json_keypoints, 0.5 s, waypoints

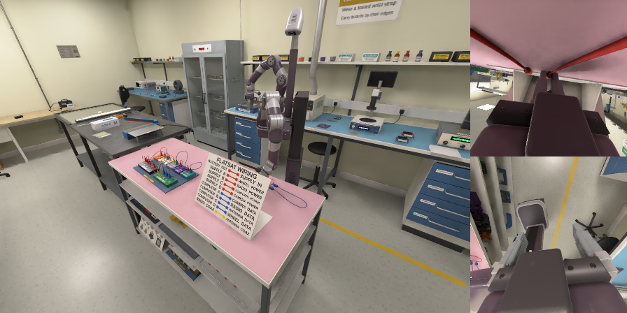R 308 -273 312, 0 0 -100, 0 -100 0, 94. L 72 556 18, 48 66 -58, -82 58 -1, 11. Base. Camera -201 1464 773, 32 -82 -47, -94 -35 -3
{"right": {"points": [307.9, -273.0, 431.9, 307.9, -216.1, 311.8, 308.0, -330.1, 311.9]}, "left": {"points": [15.2, 476.2, 87.8, 59.6, 564.7, 18.3, 85.1, 546.7, 18.6]}, "base": [0.0, 0.0, 0.000]}

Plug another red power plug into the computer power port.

{"right": {"points": [308.3, -272.7, 431.8, 308.3, -215.7, 311.8, 308.3, -329.7, 311.9]}, "left": {"points": [18.4, 457.4, 124.3, 63.7, 545.0, 55.1, 80.5, 534.1, 55.3]}, "base": [0.0, -0.1, 0.000]}
